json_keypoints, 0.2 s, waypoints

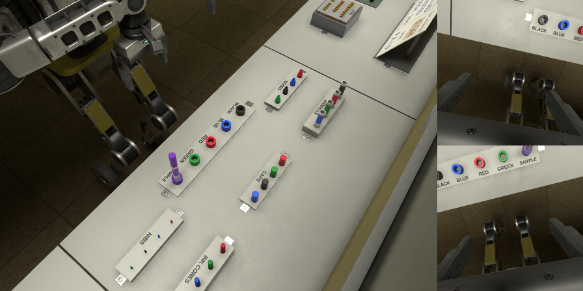R 392 -88 297, 0 0 -100, 0 -100 0, 110. L 389 238 327, 1 0 -100, 0 -100 0, 110. Base. Camera 916 -464 906, -34 43 -84, 79 62 0
{"right": {"points": [391.3, -88.2, 417.4, 391.6, -23.1, 297.4, 391.6, -153.1, 297.3]}, "left": {"points": [388.6, 238.4, 446.7, 389.2, 173.4, 326.6, 389.2, 303.4, 326.7]}, "base": [0.0, 0.0, 0.000]}

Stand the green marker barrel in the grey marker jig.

{"right": {"points": [393.7, -88.1, 416.3, 393.7, -23.0, 296.3, 393.6, -153.0, 296.2]}, "left": {"points": [391.0, 238.6, 445.5, 391.3, 173.6, 325.5, 391.3, 303.6, 325.6]}, "base": [81.8, 0.1, 0.007]}
